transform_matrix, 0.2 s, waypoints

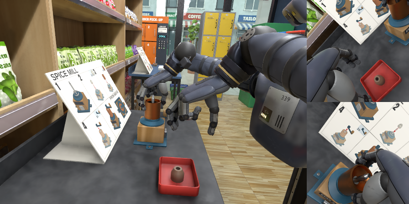R 483 -140 971, 0 1 -100, 100 -1 0, 48, tips 4 16 123, 27 78 125, 6 80 125, -10 41 57, -22 42 52. L 404 98 1004, 1 0 -100, -93 36 -1, 71, tips 15 -3 125, 23 -89 125, 6 -90 126, -10 -40 66, -21 -39 60. Base. Camera 539 512 1198, -8 -95 -31, -100 7 4
right matrix: 0.012 1.000 0.002 0.483 1.000 -0.012 0.008 -0.140 0.008 0.002 -1.000 0.971; gripper: 0.048; thumb: 0.004 0.016 0.123; index: 0.027 0.078 0.125; middle: 0.006 0.080 0.125; ring: -0.010 0.041 0.057; little: -0.022 0.042 0.052
left matrix: -0.357 -0.934 0.005 0.404 -0.934 0.357 0.000 0.098 -0.002 -0.005 -1.000 1.004; gripper: 0.071; thumb: 0.015 -0.003 0.125; index: 0.023 -0.089 0.125; middle: 0.006 -0.090 0.126; ring: -0.010 -0.040 0.066; little: -0.021 -0.039 0.060
base: 0.000 0.000 0.000

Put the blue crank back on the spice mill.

right matrix: 0.177 0.984 -0.002 0.484 0.984 -0.177 0.001 -0.142 0.001 -0.002 -1.000 0.971; gripper: 0.031; thumb: 0.022 0.057 0.111; index: 0.022 0.058 0.121; middle: 0.005 0.060 0.120; ring: -0.010 0.043 0.056; little: -0.021 0.042 0.051
left matrix: -0.357 -0.934 0.005 0.405 -0.934 0.357 0.000 0.097 -0.001 -0.004 -1.000 1.004; thumb: 0.015 -0.004 0.125; little: -0.021 -0.039 0.059
base: 0.000 0.000 -0.001
